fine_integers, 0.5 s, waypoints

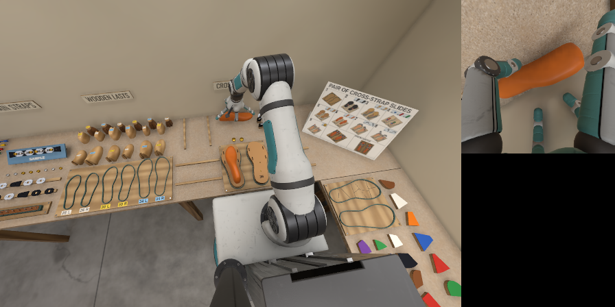R 741 45 69, 27 0 -96, 96 1 27, 94, tips 0 -55 147, 111 -36 131, 32 45 147, -32 44 147, -112 -36 129. Base. Camera 9 177 862, 48 -7 -87, -15 -99 0
74070,4467,6893,20577,20862,2850,9371,0,-5461,14680,11147,-3617,13050,3243,4460,14688,-3212,4440,14670,-11244,-3634,12905,0,0,0

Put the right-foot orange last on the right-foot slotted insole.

74003,4408,4800,20472,20962,2843,8378,0,-4786,14684,11318,-3694,12881,2873,3970,14691,-2912,4040,14670,-11218,-3651,12918,18,5,-1
